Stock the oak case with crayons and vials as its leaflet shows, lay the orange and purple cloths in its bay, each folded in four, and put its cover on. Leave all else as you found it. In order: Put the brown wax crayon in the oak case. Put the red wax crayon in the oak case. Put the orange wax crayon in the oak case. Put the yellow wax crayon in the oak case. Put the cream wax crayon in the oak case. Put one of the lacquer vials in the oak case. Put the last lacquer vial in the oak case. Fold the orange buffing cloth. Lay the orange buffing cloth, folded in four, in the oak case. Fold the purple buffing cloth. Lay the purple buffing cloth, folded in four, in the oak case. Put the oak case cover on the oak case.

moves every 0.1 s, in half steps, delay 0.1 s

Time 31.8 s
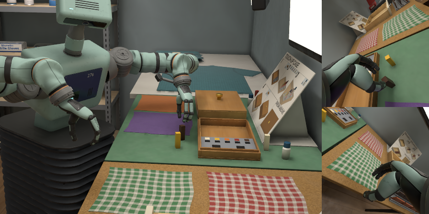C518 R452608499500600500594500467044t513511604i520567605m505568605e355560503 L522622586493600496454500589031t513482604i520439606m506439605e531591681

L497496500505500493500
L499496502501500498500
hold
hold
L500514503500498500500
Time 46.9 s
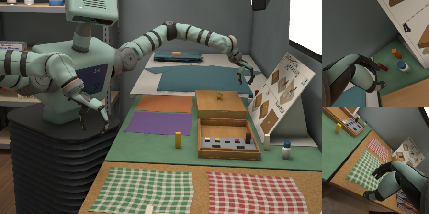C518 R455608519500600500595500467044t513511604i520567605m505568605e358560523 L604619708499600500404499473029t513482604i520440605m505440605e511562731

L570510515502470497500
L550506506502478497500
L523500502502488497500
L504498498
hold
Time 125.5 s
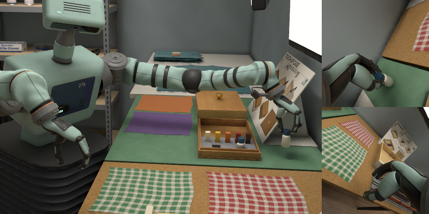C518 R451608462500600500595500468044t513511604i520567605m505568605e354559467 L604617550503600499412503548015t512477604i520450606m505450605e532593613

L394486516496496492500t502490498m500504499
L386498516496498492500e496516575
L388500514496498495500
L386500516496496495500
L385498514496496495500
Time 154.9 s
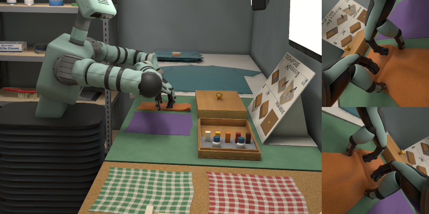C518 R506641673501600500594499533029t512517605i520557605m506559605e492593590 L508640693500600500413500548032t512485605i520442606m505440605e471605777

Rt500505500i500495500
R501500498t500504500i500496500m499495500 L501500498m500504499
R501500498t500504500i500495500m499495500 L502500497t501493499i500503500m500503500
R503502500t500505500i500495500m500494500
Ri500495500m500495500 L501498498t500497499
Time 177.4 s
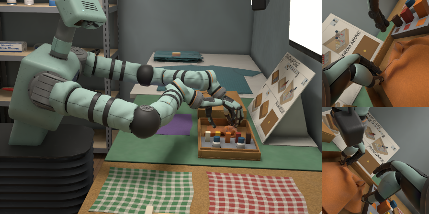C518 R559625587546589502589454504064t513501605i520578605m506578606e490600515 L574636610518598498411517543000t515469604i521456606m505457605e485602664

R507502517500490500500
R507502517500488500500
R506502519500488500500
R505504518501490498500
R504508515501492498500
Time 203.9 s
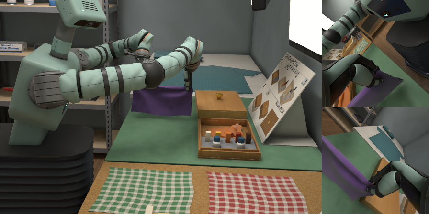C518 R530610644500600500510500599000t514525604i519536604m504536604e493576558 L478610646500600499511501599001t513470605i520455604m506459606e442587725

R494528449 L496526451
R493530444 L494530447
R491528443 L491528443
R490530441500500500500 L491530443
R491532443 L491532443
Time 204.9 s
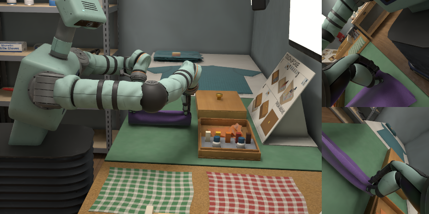C518 R527629616500600501511499599000t514525604i519536604m504536604e494588526 L475629619500600500511500599001t513470605i520455604m506459606e463605708

R495534462 L493536461
R494532467 L494532467
R495526472e492512480 L495524472
R495512482 L497512483
L496502495
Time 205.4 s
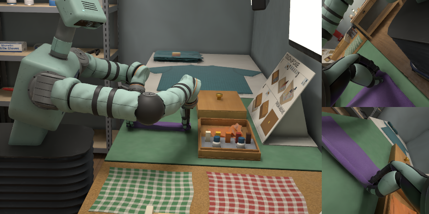C518 R526638607500600501511499599000t514525604i519536604m504536604e492592518 L474638609500600500511500599000t513470605i520455604m506459606e466611702

hold
hold
hold
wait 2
R497496500
hold
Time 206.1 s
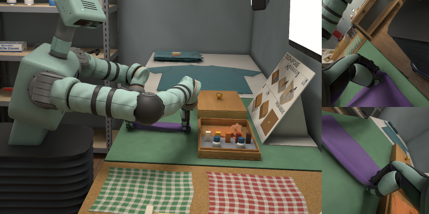C518 R526638607500600501510499599000t514525604i519536604m504536604e492592518 L474638609500600499511501599000t513470605i520455604m506459606e466612702

hold
L498498499m498507496
R498496496t499503499i501505502m501505501 L498496496t500497498i500495501m499497499
R497496493t499494500i503518503m502521502 L497496493t500514501i501480503m500481501
R497496490t499487500i502528502m501531502 L497496490t500526500i501473501m500472500
R498494486t499486501i501523501m501524501 L498494486t500526500i500477500m500471499
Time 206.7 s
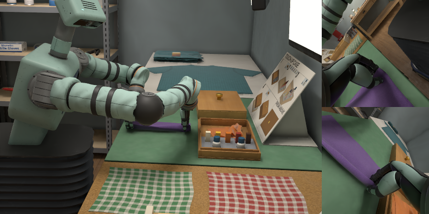C518 R526638606500600501510499599019t513520604i522551606m505553606e492592517 L474638608500600499511501599027t513480605i521439607m506443607e467612701

R497492483i500517499m500515499 L497492483i499486498m500481498e509508484
R494488484i498508499 L497488483e511506484
R496482485 L496482488500498500500
R494472488500504500500 L498472499500494500500t500501500i500499500m500499500
R490466490500512500500 L505466513500490500500
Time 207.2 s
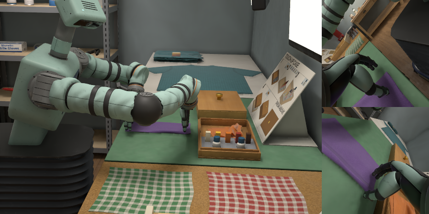C518 R525635602500600501512499599044t512511605i520568605m506568605e491589514 L474635605500600500509500600060t513497604i520425605m506425605e470610698

R484470489500522500500 L512468525498480499500
R481478489500530500500 L519474533500470500500
R477482491500532500500 L523480533500466500500
R476486493500534500500 L526486533500466500500
R476488496499534502500 L526494533500466500500
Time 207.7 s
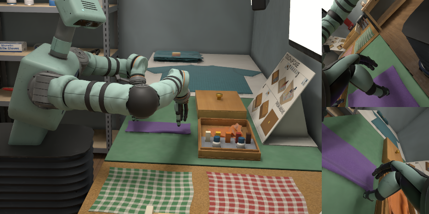C518 R520629599501600501538499592044t512511605i520568605m506568605e488582508 L480629613500600499482501598060t513497604i520425605m506425605e465603706

R474492499499534502500 L527498531500466500500
R471496499500534500500 L528500530501466498500
R472498502500534500500 L529500528501466498500
R471500504502534501500 L529500525500466500500
R470500508500534500500 L528500522500466500500
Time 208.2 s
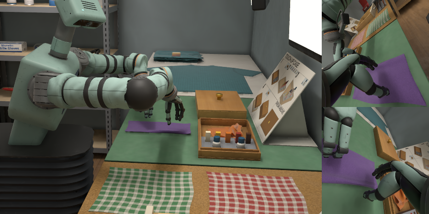C518 R513629600501600501566499575044t512511605i520568605m505568605e488577508 L488629621500600499452501587060t513497604i520425605m506425605e460600712

R470502511500534500500 L528500522501466498500e495502504
R470500511500534500500 L528500520501466498500
R469500513499534502500 L530500516501466498500
R470500515500534500500e512478542 L530500513501466498500
R470500515500534500500 L528500512500466500500
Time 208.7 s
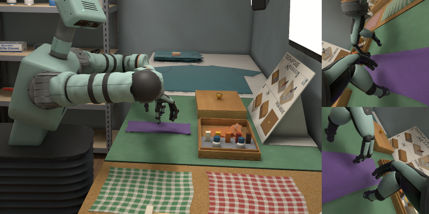C518 R506630603501600500586499550044t512511605i520568605m505568605e491573517 L497630627500600500426500567060t513497604i520425605m506425605e460599713

R471500517500534500500 L528500512500468500500
R476500517500528500500 L523500506501472498500
R482500515500520500500 L516498502501480498500
R490498508500510500500 L508498499501490498500
hold
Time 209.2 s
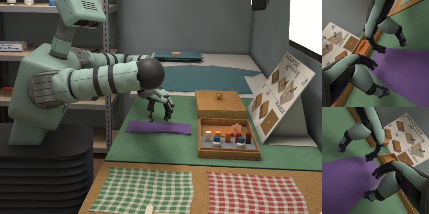C518 R501631607501600500595499530044t512511605i520568605m505568605e493569529 L503631629500600500413500549060t513497604i520425605m506425605e462598711

hold
L498496499500500500500
L498496499
R497496500e507544493
Re511584488
Re507600490
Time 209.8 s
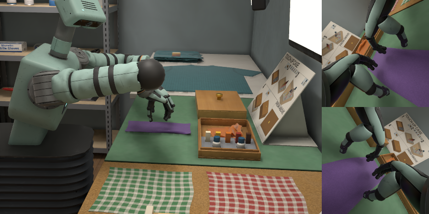C518 R500631607501600500595499530044t512511605i520568605m505568605e494577528 L503631629500600500413501549060t513497604i520425605m506425605e462599711

Re502602494
R497500498e496606499
Re490606508
Re489582509
R498498499500502500500
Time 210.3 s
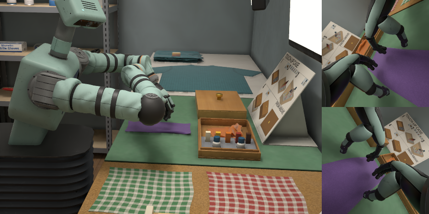C518 R500631607500600500595500530045t512511605i520568605m505568605e493601528 L503631628501600500413501549060t513497604i520425605m506425605e462599711

hold
R497498498
hold
R497500498 L497498498
R491512491 L496512492
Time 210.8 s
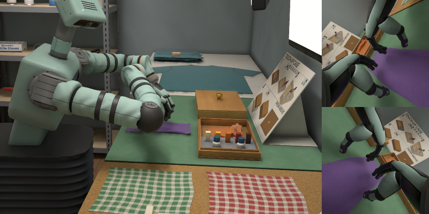C518 R500631607500600500596500530045t512511605i520568605m505568605e493602528 L503631629501600500413501549060t513497604i520425605m506425605e462598711

R483528486 L496528485500498500500
R486534488 L498534486
R493534493e487540491 L497534493
R495526497 L497526498
R496516499 L497516498
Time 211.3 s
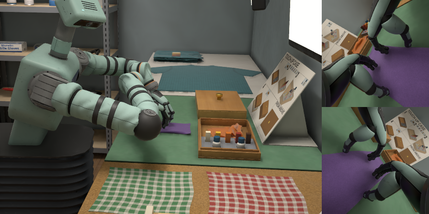C518 R498639605500600500595500530044t512511605i520568605m505568605e490610526 L502639626500600500412500548060t513497604i520425605m506425605e462605709

R497506500 L498508499
hold
hold
R500502500t501507500i500495500m500495501 Lt500494500i500506500m500505500
Rm500495500 L501502498t500488500i500512500m500511500
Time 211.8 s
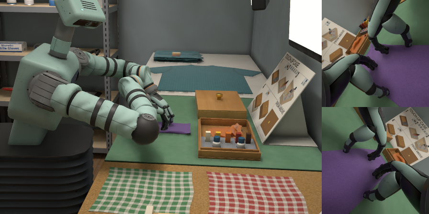C518 R498641605500600500596500530044t512511605i520568605m505568605e490610526 L502641626500600500412500548060t512497604i520425605m505425605e462606709

R503502500m500495500 Lt500487500i500513500m500512500
R503502500t500506500i500495500m500495500 L502502497t501487500i500512500m500512500
R503502500i500495500m500495500 Lt501500500i500505500m500510500
R503502500t500506500i500495500m500495500 L502502497i500505500m500505500
R503502500t500506500i500495500m500495500 L502502497t501499500i500501500m499500500
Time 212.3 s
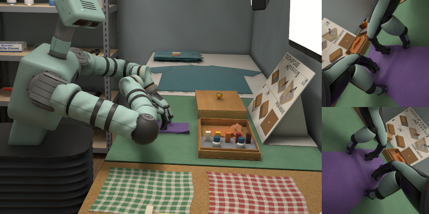C518 R499641605500600500595500530035t512515605i520562605m506563605e490611526 L503641626500600500412500548039t512490604i520439605m506438605e462606708

R503502500t500507499i500494500m500495500 L501502498t501493500i500502500m500501500
R503502500t501508499i500494500m500495500 L501502498t501488499i499503499m500502499
R503502500i500494500m500494500 Lt501486499i499504499m500504499
Rt500505500i500493500m500494500 L504502498t501487499i499505499m500504499
R500502500t500504500i500493500m499494500 Li500504500m500504500
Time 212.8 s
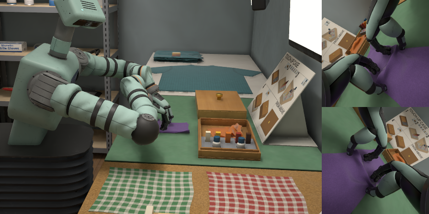C518 R500641606501600500596499530020t513523604i520556606m506556606e490611526 L504641625500600500412500548030t512486604i519444604m505442604e463606708

R500502500t500504500i500492499m499494499 L502500497t501491499i500504500m500504500
R500502500t500505500i500492499m500494499 L502500497t501492499i500504500
Rt500505500i500493500m500494500 Lt501492499i500504500m500504500
Rt500505500i500494500m500495500 Lt501493499i500504499
Rt500506500i500492499m500494500 Lt500496500i500502500
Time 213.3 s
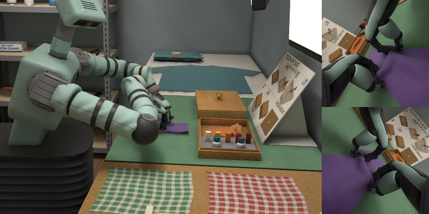C518 R501640606501600500596499530007t513528605i520547607m506549606e490611526 L504641625500600500412500548016t513477603i519449605m505448604e463606708

Rt500506499i500492497m500493499 Lt500499500m500502500
Rt500508499m500499499 L498498499t500501500
R497502498t500508498i499496499m499496498
Rt501513496i498495498m499493497 Lt500501501
Rt502516495i497494498m499491497 Lt500502501
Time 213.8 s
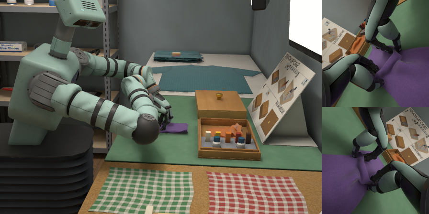C518 R501640606501600500596499530002t512529606i521541605m506547606e490611526 L504641625500600500412500548013t513476603i519451604m505450604e463606708

Lm500500501
hold
hold
hold
hold
Li501501501
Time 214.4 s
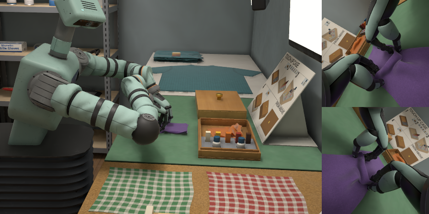C518 R501640606500600500596499530000t512530606i520541605m506543605e490611526 L504641625500600500412501548013t513476604i519451604m505450605e463606708

hold
R498498499 L498498499t500498500i500503500m500502500
R498494499 L498494499t501493499i499504499m500504499
R498492499 Lt501491498i499505498m500505498
R498490499 L498494499m500504498
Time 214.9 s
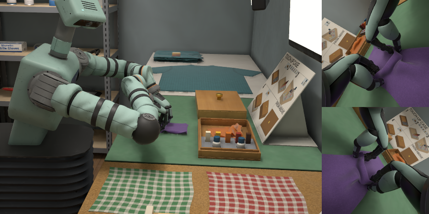C518 R501640606500600500596500530000t512530606i520541605m506543605e490610526 L505640625500600500412500548007t513473603i520454605m505453605e463606708

R497490498 Lt500494499i499504499m500503499
R497492498
R498492499
Lt500494499i500505499m499503500
L498500499t500494498
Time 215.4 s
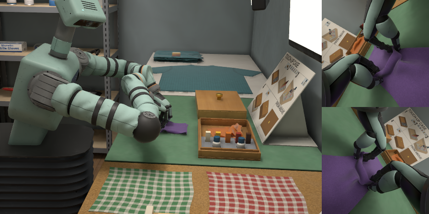C518 R501638606500600500595500530000t512530606i520541605m506543605e491609526 L505640625500600500412501548002t513470603i519455605m506455604e464605708

Lm500504499
Lt500493498i499505499
hold
Lt500492498i498505498m499503499
Li498506498m499504499
Lt500491497
Li499506498
hold
R496490499 L497490500m500504498
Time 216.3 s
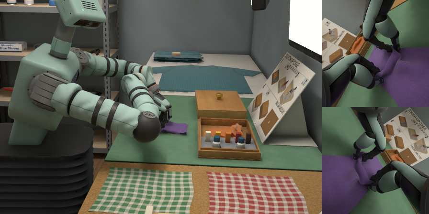C518 R501638606500600500596500530000t512530606i520541605m506543605e491609526 L505640625500600500412501548001t513471604i520457605m505458605e464606708

R496476499 L497474500
R498464499 L498460499
R498456499 L498450499t500490497
R498456499 L498450499
R498464499 L498458499
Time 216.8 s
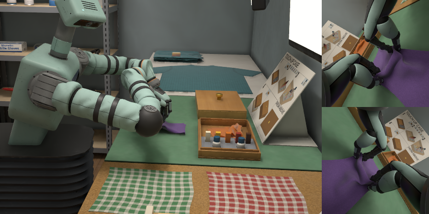C518 R501632606500600500596500530000t512530606i520541605m506543605e492603527 L504633625501600500412501548001t513471604i520457605m505458604e465600708

R498476499 L498472499
hold
hold
hold
L498496499
hold
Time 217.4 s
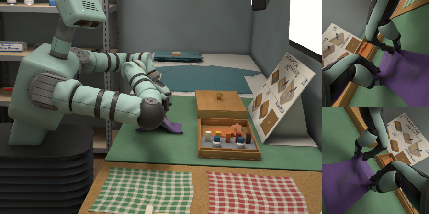C518 R501627606500600500596500530000t512530606i520541605m506543605e493599527 L505627625500600500412501548001t513471604i520457605m505458604e466596708

hold
hold
R498476496 L497478500500498500500
R500454493500502500500e503472500 L495454504
R500432493501506498500e504452501 L494432505500496500500
R501418491500506500500e506434499 L495418507500494500500
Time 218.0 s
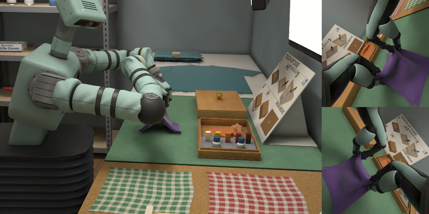C518 R501621605500600500596500528000t512530605i520541605m506543605e494595527 L504621626500600500412501547001t513471604i520457606m505458604e466593708

R508408489i498493497e501432496 L502410501
R516412484498500499500e498446489 L516412492501498498500
R541442470499498494500e494490474 L540440474502498494500
R565476453500498490500t501515495e493538461 L563476459500498490500
R578498448499498487500 L575498452498498489500
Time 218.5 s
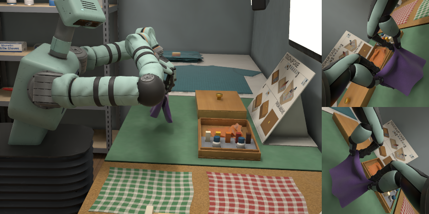C518 R510601599504600500596496527000t513531605i521541605m506543605e493583522 L512601621504600499410504544001t514470604i521456606m505458604e472580701

R578512455498496489500 L576510458499496487500
R572520467498498489500 L571518472499498487500
R565526477499500487500 L563526483499500487500
R561530487499500487500 L562532492499500487500
R562534492499500487500 L562534495499500487500
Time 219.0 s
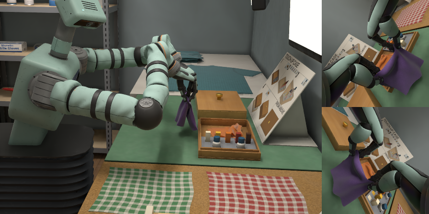C518 R530607591513599500595487529000t513531605i521541605m506543605e491598518 L532607613513599498411513543001t514470604i521456606m505458604e479589690

R561536494498500489500 L560534498501500488500
R559532493498500489500 L557534499500500490500
R556530493499500492500 L557532499500500490500
R555530492500500493500 L556530497500500493500
R556530493500500490500 L557530499500500493500
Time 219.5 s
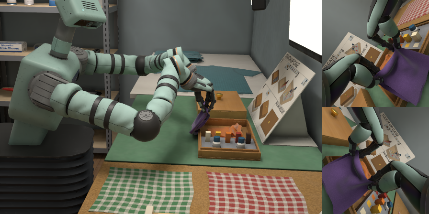C518 R545616590520598499594482529000t513531605i521540605m506543605e490605519 L547616612520598498412519543001t514470604i521456606m505458604e481595686

R556530493 L557530499500500490500
R553532494500500493500 L554532499
R551532494500500493500 L552532500500498493500
R546532493500500497500 L546532501500498497500
R542532493499500502500 L542532500500500503500
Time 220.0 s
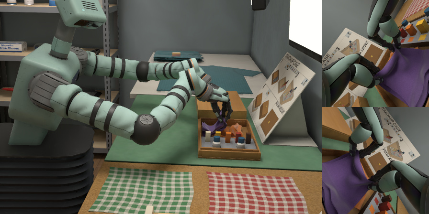C518 R562626589524597499593477529000t512531605i521540605m506543605e490609522 L564626611524597497412523542001t514470604i521456606m505458604e483601676

R538532495499500504500 L539532500501500506500
R538534495500500507500 L537534499503500507500
R533530494500500507500 L533530501501500506500
R525524496499500504500 L526524501501500506500
R514514498 L513514502
